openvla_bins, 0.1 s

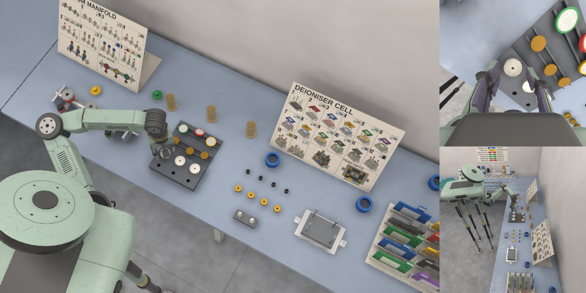R -211 14 1853, 2 40 92, 94 -31 12, 52. Base. Camera 1771, -2 -40 -92

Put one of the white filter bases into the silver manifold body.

128 130 132 128 128 128 110 128 128 128
